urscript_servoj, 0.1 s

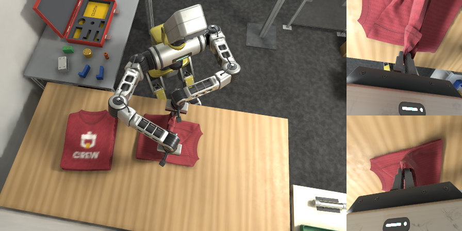R joints 113 42 -113 79 -74 91 69, 510 -281 945, -4 -7 -100, -58 -81 9, 5. L joints 103 -10 -89 82 -75 86 56, 335 -154 945, -4 -8 -100, -58 -81 9, 7. Torso joints 328. Base. Camera 745 -376 2104, -33 17 -93, 44 90 1
servoj([1.9697, 0.7346, -1.9686, 1.3867, -1.2993, 1.5856, 1.2111]) # right
rq_move(243) # right
servoj([1.7933, -0.1715, -1.5534, 1.4297, -1.3165, 1.4975, 0.9828]) # left
rq_move(239) # left
set_torso([0.328])
set_base([0.000, 0.000, 0.0000])

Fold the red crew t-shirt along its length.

servoj([1.9887, 0.7091, -1.9524, 1.3528, -1.2831, 1.6198, 1.2044]) # right
rq_move(245) # right
servoj([1.8186, -0.1551, -1.5272, 1.4223, -1.2927, 1.5277, 0.9670]) # left
rq_move(237) # left
set_base([0.000, 0.000, 0.0003])
